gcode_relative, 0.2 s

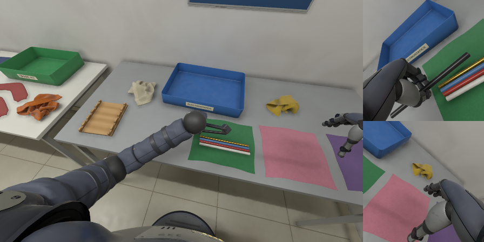R 462 -440 232, 0 0 -100, 100 -5 0, 96, tips 15 -12 123, 21 106 124, 4 106 125, -13 107 122, -28 104 102. L 513 -3 94, 4 0 -100, -100 8 -4, 8, tips 15 -34 124, 21 -58 126, 4 -56 125, -13 -54 121, -28 -53 110. Base. Head 10 52. Camera 124 13 648, 60 11 -79, 17 -98 0

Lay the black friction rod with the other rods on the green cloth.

T2 G91 G1 X-0.3 Y-42.0 Z-3.6 A-0.3 B-0.4 C-0.4 S0.0
T2 M100 (thumb) -1.4 -0.1 0.0
T2 M100 (index) 0.3 1.2 -0.2
T2 M100 (ring) 0.5 -1.1 0.3
